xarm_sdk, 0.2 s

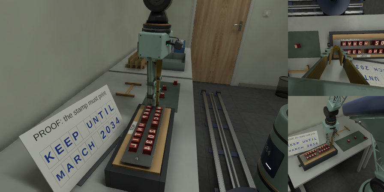R 602 16 109, 0 0 -100, 17 99 0, 25. Base. Camera 512 624 413, 18 -88 -43, -98 -21 3
arm.set_servo_cartesian([601.6, 15.7, 108.7, 179.9, -0.1, 170.4])
arm.set_gripper_position(121)
base.move(0.0, 0.0, 0.0)

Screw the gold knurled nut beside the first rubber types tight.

arm.set_servo_cartesian([600.5, 13.8, 108.7, 179.9, -0.1, 154.9])
arm.set_gripper_position(85)
base.move(0.0, 0.1, 0.0)
